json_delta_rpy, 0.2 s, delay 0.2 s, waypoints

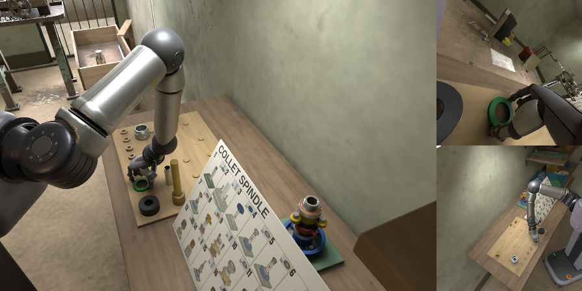R 354 -132 25, 0 0 -100, 13 99 0, 35, tips 13 7 105, 13 71 106, 5 36 56, -8 34 51. Base. Camera -279 -522 730, 76 17 -62, 21 -98 -1

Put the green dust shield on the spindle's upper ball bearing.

{"arm": {"position": {"x": 4.3, "y": -5.2, "z": 50.6}, "rotation": {"roll": -0.1, "pitch": -0.5, "yaw": 0.0}, "grip": 0.24, "thumb": {"thumb_x": 0.4, "thumb_y": 12.8, "thumb_z": -1.4}, "index": {"index_x": 0.3, "index_y": -12.6, "index_z": -1.3}, "middle": {"middle_x": 0.0, "middle_y": 1.0, "middle_z": -2.5}, "ring": {"ring_x": 0.0, "ring_y": 1.0, "ring_z": -2.5}}, "base": {"forward": -0.1, "left": 0.4, "turn_left": 0.0}}
